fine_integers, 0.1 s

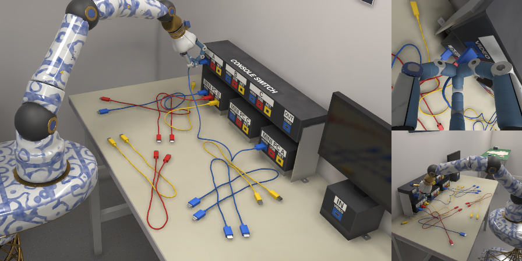R 696 245 171, 55 -2 -84, 27 -94 21, 0, tips 0 -8 133, 7 3 131, -6 5 134. Base. Camera -122 -1173 909, 43 73 -53, 88 -47 7
69603,24488,17069,28559,4938,8475,0,0,-767,13337,714,321,13064,-578,513,13413,0,0,0

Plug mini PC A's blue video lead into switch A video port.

70579,24292,17150,28636,4901,8593,0,0,437,12441,-280,-168,12270,1026,-584,12016,2,-4,0
